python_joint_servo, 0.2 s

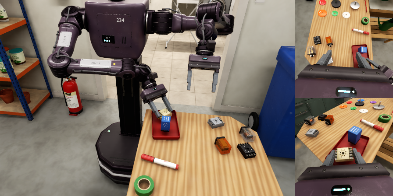R joints 66 -3 -98 98 -24 -63 -78, 394 272 42, 62 55 -56, 67 -75 0, 56. L joints 106 104 -81 131 -79 -2 -64, 422 406 195, 58 -1 -82, -2 -100 0, 79. Torso joints 696. Camera 1090 293 607, -81 -11 -58, -14 99 0
right.servo_j([1.157, -0.059, -1.717, 1.714, -0.415, -1.100, -1.353])
right.gripper.move(0.056)
left.servo_j([1.855, 1.821, -1.418, 2.291, -1.385, -0.040, -1.121])
left.gripper.move(0.079)
torso.move(0.696)

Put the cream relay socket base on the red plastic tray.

right.servo_j([1.168, -0.065, -1.762, 1.695, -0.373, -1.081, -1.349])
right.gripper.move(0.046)
left.servo_j([1.855, 1.822, -1.418, 2.291, -1.385, -0.039, -1.121])
